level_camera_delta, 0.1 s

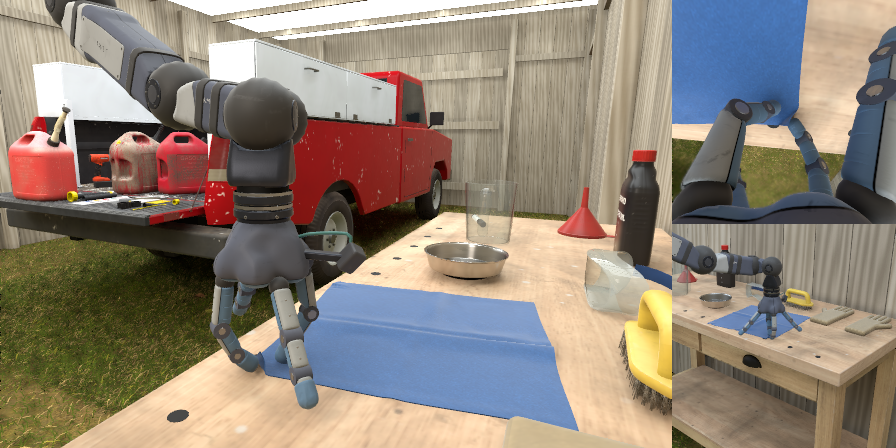R -73 229 442, 0 100 0, -89 0 -45, 18, tips 0 -16 147, 111 0 132, 0 18 147, -113 0 131. Base. Camera 347, 0 19 98, 100 -1 0

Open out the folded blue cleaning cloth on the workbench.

R502501502500500500491t500505500i504500496m500495500r498500498 B500500500
